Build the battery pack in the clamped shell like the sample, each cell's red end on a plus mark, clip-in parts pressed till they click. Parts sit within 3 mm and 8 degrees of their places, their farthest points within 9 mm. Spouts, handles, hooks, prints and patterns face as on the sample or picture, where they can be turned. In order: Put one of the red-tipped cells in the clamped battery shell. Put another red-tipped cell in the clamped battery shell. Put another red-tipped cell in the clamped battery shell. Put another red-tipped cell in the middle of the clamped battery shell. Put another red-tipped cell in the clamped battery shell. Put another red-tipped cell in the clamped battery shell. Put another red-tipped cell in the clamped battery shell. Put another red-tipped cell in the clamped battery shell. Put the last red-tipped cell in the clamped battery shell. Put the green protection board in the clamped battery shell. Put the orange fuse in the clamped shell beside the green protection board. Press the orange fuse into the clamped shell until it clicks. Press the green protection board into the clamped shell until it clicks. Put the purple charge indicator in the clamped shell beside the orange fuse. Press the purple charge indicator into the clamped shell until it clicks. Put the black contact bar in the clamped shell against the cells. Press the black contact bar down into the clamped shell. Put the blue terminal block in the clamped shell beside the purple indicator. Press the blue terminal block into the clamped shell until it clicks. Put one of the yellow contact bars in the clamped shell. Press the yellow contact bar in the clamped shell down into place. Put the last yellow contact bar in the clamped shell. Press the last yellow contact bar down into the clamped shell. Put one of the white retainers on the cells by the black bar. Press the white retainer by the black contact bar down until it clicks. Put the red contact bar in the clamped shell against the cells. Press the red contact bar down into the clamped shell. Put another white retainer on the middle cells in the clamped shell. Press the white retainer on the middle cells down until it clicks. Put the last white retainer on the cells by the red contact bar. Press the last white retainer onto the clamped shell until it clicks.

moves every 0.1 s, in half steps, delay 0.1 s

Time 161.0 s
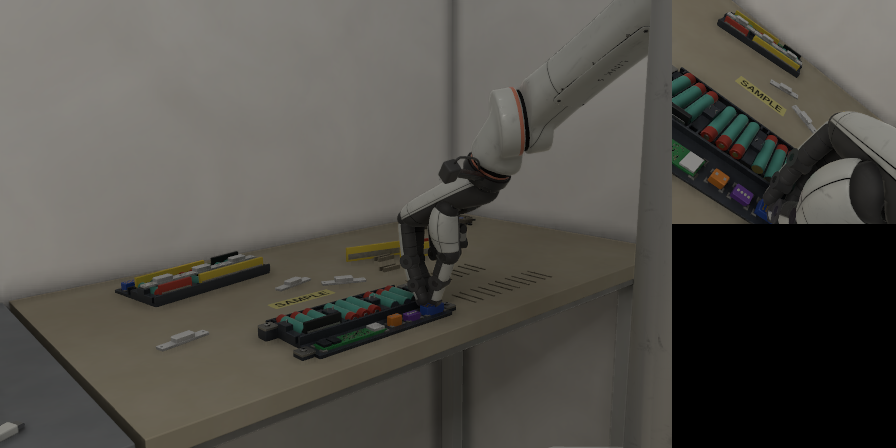C512 R532581493499600502439498580000t522561676i534574678m508572677r486557587l470557578e598472387

R501544498t500505499i499497499m500499500r499501500l500500501
R501526498r499500502
R501506498r500500503l500499503
R501492498t500508497i499497499
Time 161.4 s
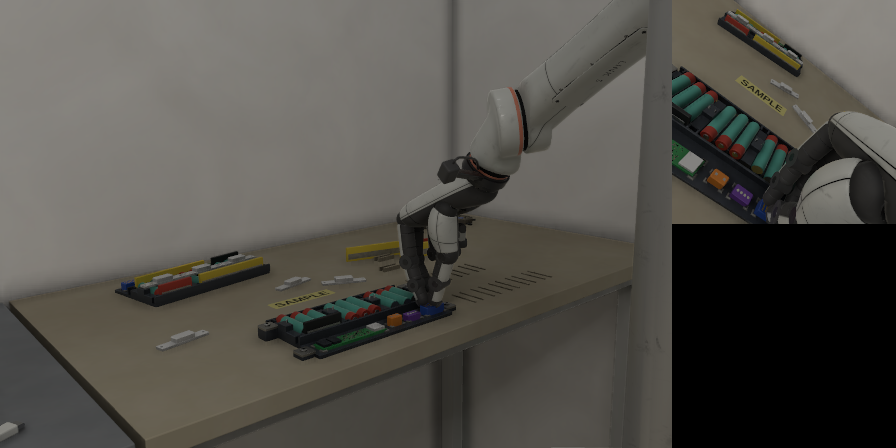C512 R532581493500600501439499579000t522560677i534573678m508571676r486558587l470557579e598472387

R500482500t500508497m500498499
R500482500t500504498i499497499m500499499l501500500
Rt500507498i499496499m500497499
Rt500510497i499495498m500496498r500500499
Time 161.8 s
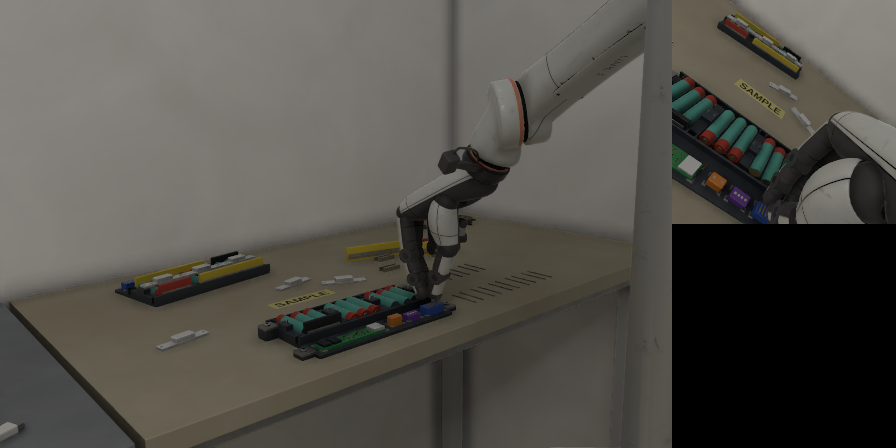C512 R532579493500600501439499579000t522561676i534574678m509573677r486558588l470556580e599473385

Rl500500499
Rt500508497i499496498m500497498
Rt500509497m500496498
Rr499501498l501501498
Rt500504499i499497500m500498500r499501496l501501497
Rt500501499i499499500m499500500
Rt500500499m499500500r500501500l501500500
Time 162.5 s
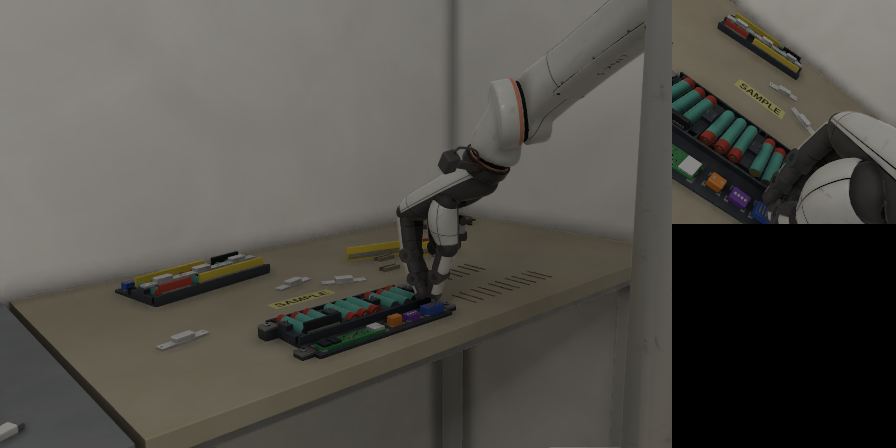C512 R531579493500600501439499579000t522561677i534574679m509573678r486558585l470557577e599472385

Ri500499499r500500503l500499503
Rt500503499i500498499m500499500
R502496499i500499500m500500499l501499502
R502490499t500496500i500505500m500506500r500499502l501500502
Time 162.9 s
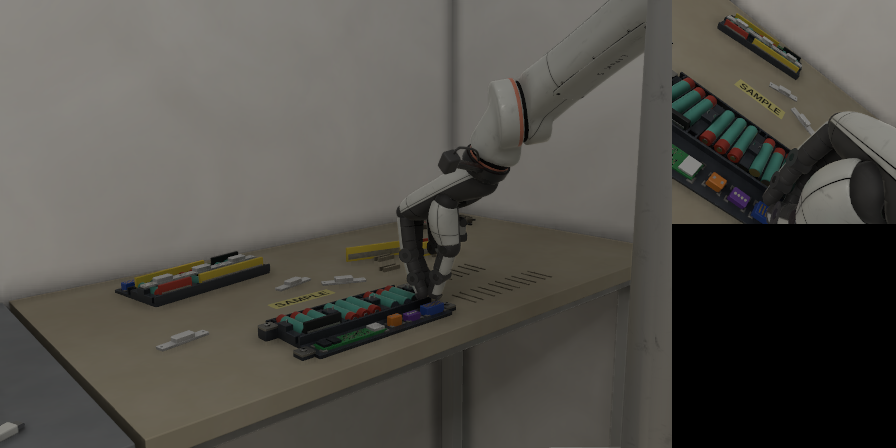C512 R531579493500600501439499579000t522560676i534574678m508573678r486558587l469557579e599472385

R500484506t500487500i500507499m500514500r500500503l501499503
R498480521500502500500t500482500i500510499m500518501r500500503l501498504
R494482543500504500500t499486501i500514501m501512501r500500503l500500503
R488490572500506500500i500511501r500500503l500500502
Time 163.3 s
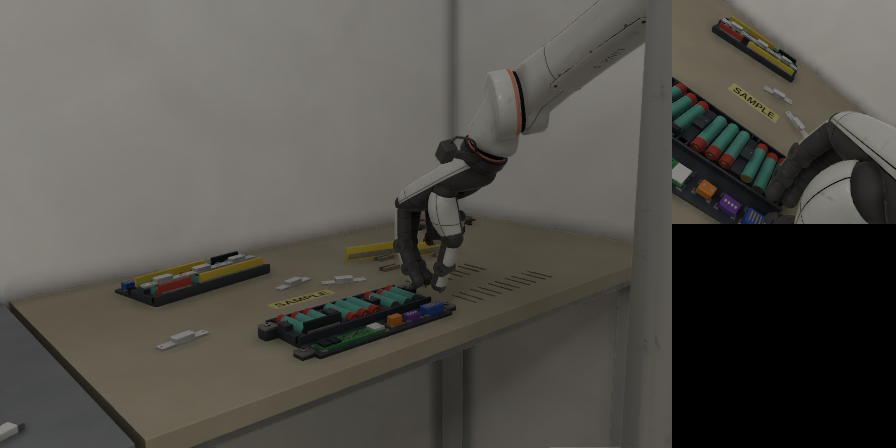C512 R531575496500600501440499580019t522546676i534582677m508589678r486558591l470555583e599472386

R484498594500508500500m500501500r500499502
R485500604500510500500r500499502
R485498606501510502500
R483498607502510501500
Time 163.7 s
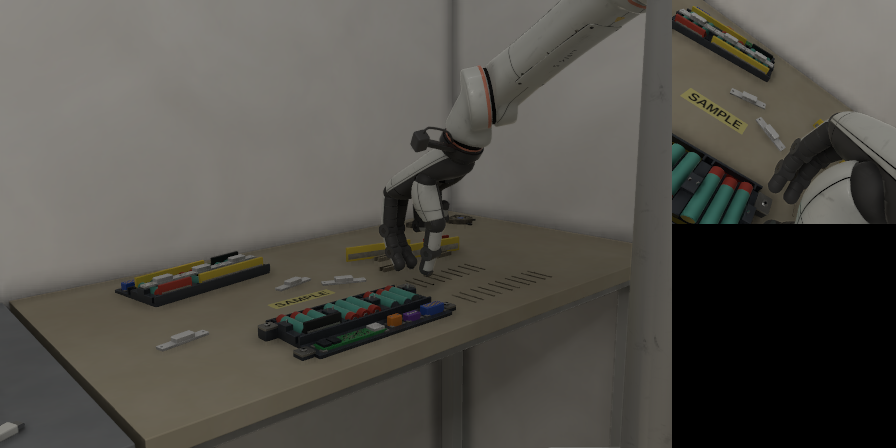C512 R528575517500600499445500583029t521541677i534591678m509591678r486557594l470555584e591473402

R483498607504510501500
R482498609504510501500
R481498608502510501500
R483498607502510501500
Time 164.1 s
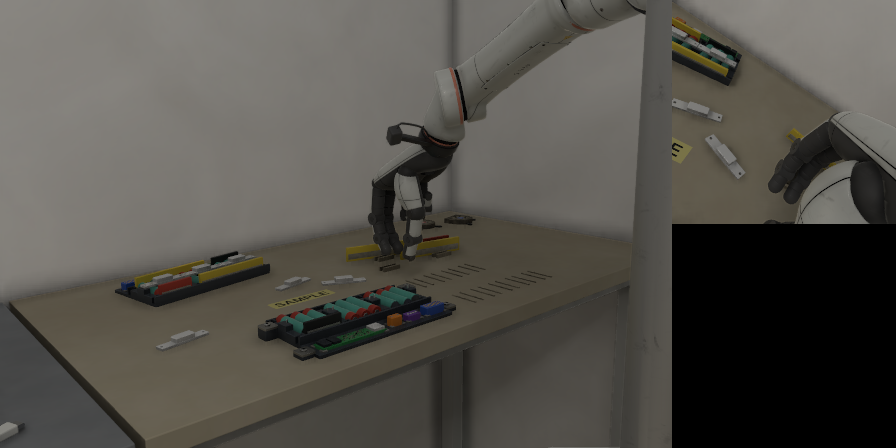C512 R524575541500600499451501587029t521541677i534591678m509591678r486557594l470555584e583478421

R484498609504510501500
R484498609504510501500
R483500605504510501500
R486506594504508501500
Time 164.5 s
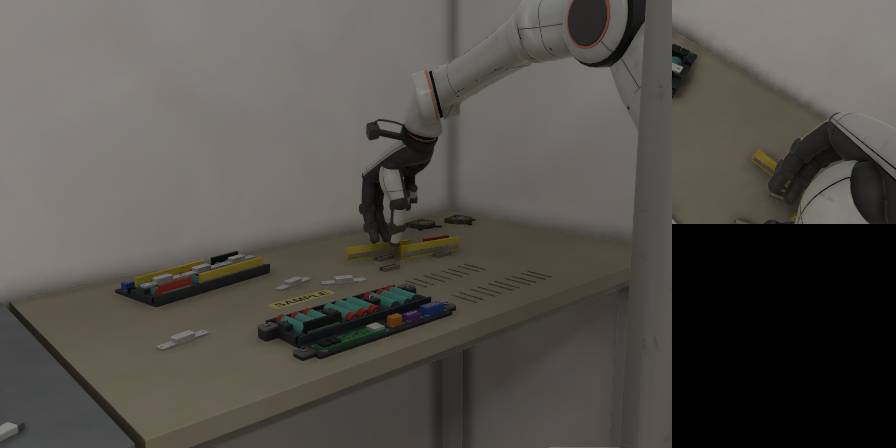C512 R520575565500600499457501590029t521541677i534591678m509591678r486557594l470555584e577490441

R487508577504506501500
R491506548
R496502522504502501500
R500496506
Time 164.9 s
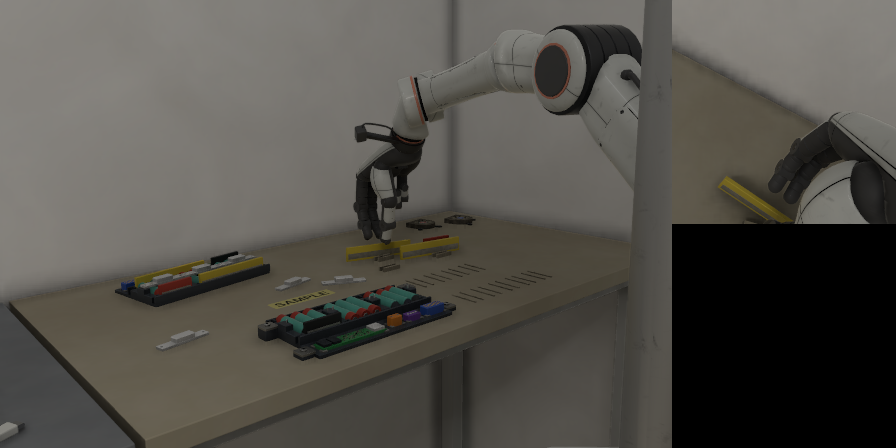C512 R518577579500600499460501592029t521541677i534591678m509591678r486557594l470555584e572503454

hold
hold
hold
R501506498t500506500i500496500m500496500
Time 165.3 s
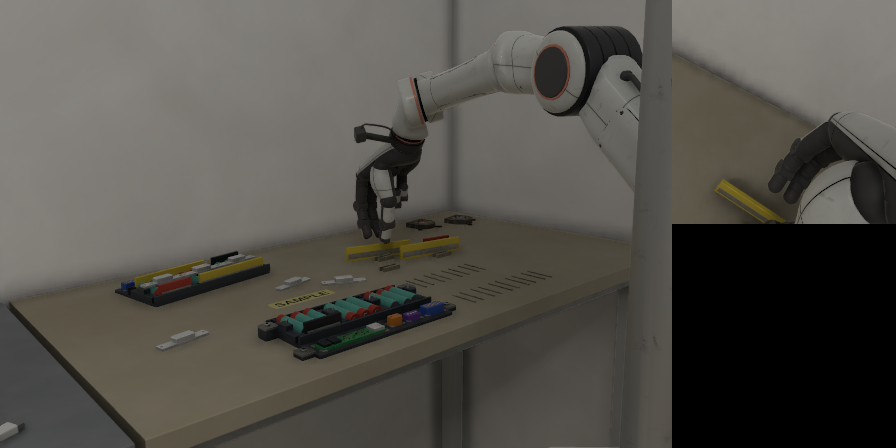C512 R518577580500600500461500592029t521541677i534591678m509591678r486557594l470555584e572503454

R501516498501502502500t500507500i500495500m500495500
R501520498t500506500i500495500m500495500
R501518498t500506500i500495500m500495500
R501514498502500499500t500505500i500495500m500495500
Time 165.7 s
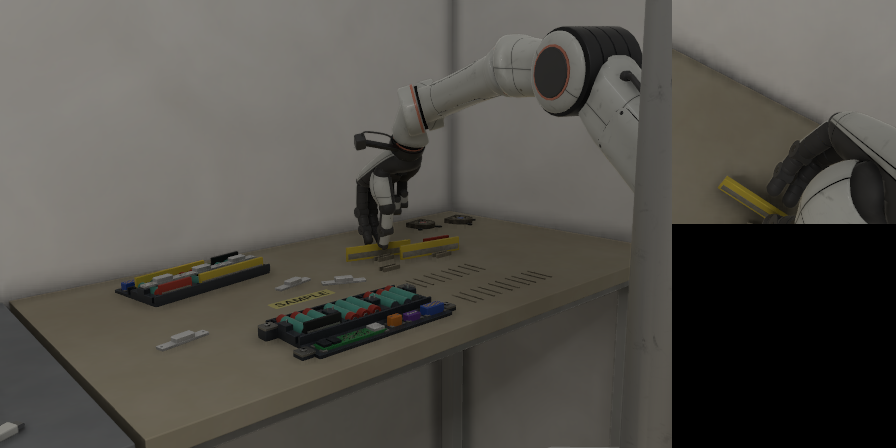C512 R518580580499600500462499592017t521548677i534586678m509586678r486557594l470555584e572503454

R501512498t500505500i500494500m500495500
Rt500506500i500494500m500495500
Rt500506500i500494500m500495500
Rt500503500i500494500m500495500
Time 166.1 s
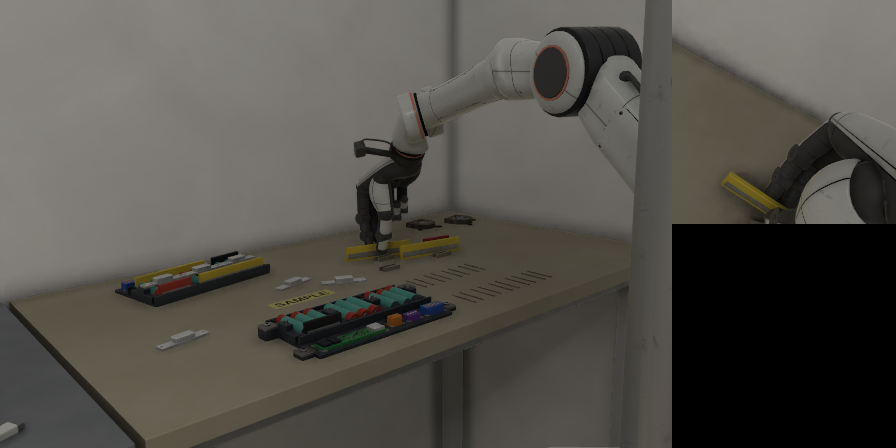C512 R518583580499600501462499592004t521554677i534579679m509580678r486557594l470555584e572503455

Rt500504498i499498499m500499499
Rt501508497i498497498m500498498r500501497l501501498
Rt501511496m500498498r500500496l501501496
R502488499t501509497m500496498r500500496
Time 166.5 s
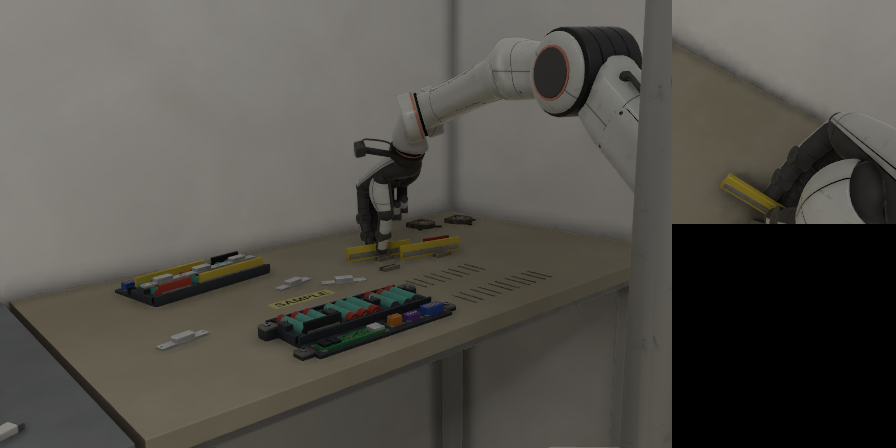C512 R518583580499600501462499592002t521555677i534578678m509579678r486557592l470556583e572503455

R502476499i499496498r500500496l501501496
R501456498i499495498r500500496l501501497
R500440494r500500496l501501497
R494444479500498500500r500501496l500501497
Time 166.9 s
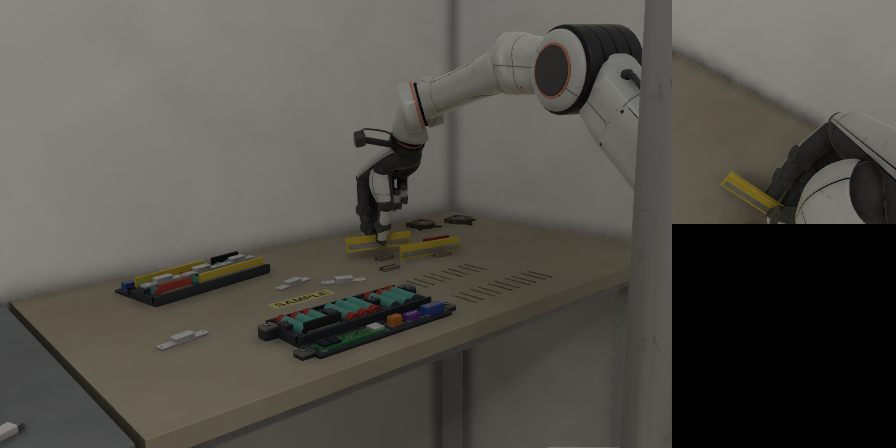C512 R518577580499600501462499592002t521556677i533578678m509579678r486557587l470557578e572503454

R488464460500496500500
R479482433500494500500r499501496l500501497
R472492412500492500500
R466496397500492500500r499501497l500501497
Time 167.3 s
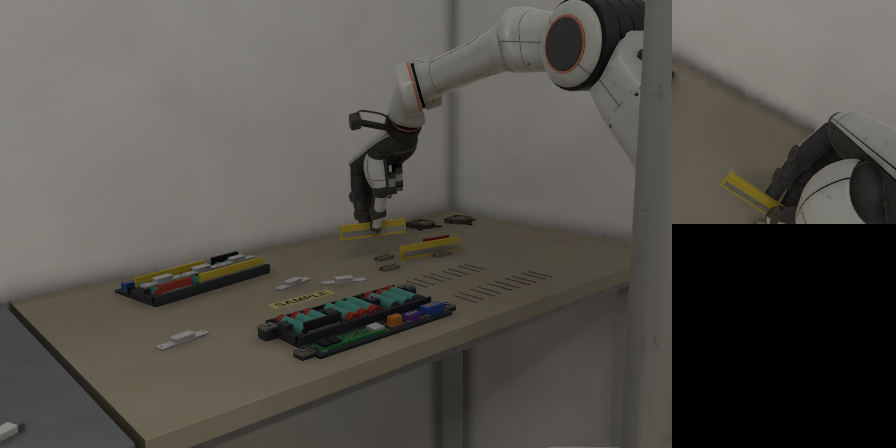C512 R514570569499600502459498591002t521556677i533578678m509579678r486558583l470558575e573496447

R465498394498492501500
R465498394498490501500r500502498
R467498395498490499500
R467498395498490499500
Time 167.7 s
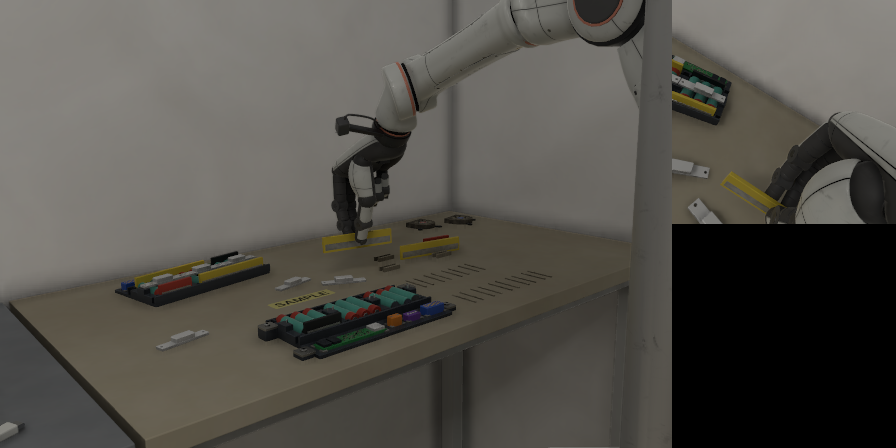C512 R505570547499600502453497588002t521556677i533578678m509579678r486559580l469559572e574485431

R465498394498490501500i500496499r500502499
R465498396498490501500
R465496394498490499500
R465496394496490499500
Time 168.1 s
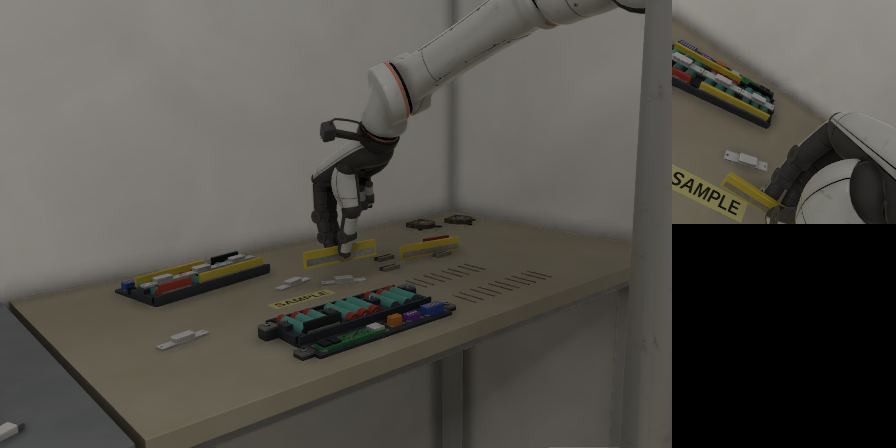C512 R497570524499600502446497584002t521556677i534578678m509579678r486561579l469559572e578478418

R465498396496492501500
R467500401498492501500
R470502411498492501500
R479510435498494499500
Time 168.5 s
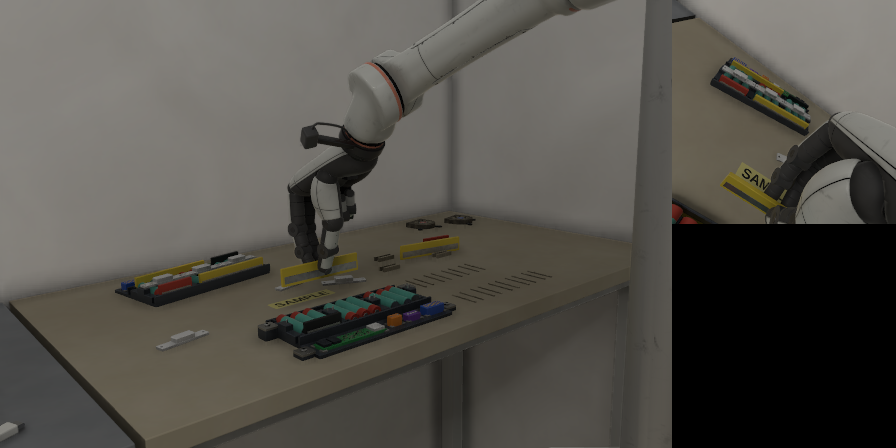C512 R489570502499600502441497581002t521556677i534578678m509579678r486561579l469559572e582475407

R489520462498496499500
R495522483
R498514494
R502506499
